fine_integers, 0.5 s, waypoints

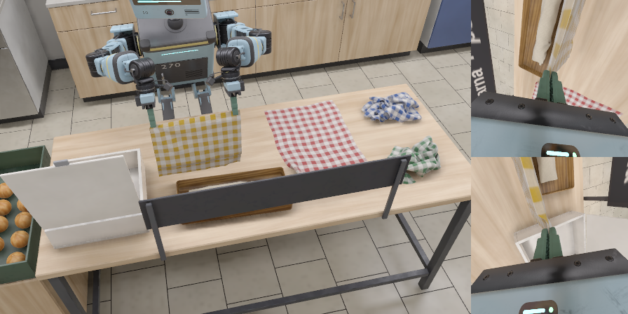R 697 -153 300, 42 1 -91, 91 0 42, 2. L 695 159 297, 41 0 -91, -91 0 -41, 2. Base. Camera 1988 -58 1386, -69 11 -71, 19 98 -3
69685,-15328,30026,19864,19821,4494,242,69526,15908,29731,-19803,19879,-4250,243,0,0,0

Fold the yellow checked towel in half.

69671,-15416,28809,19831,19764,4554,0,69507,15940,28554,-19824,19888,-4294,154,-10,3,0
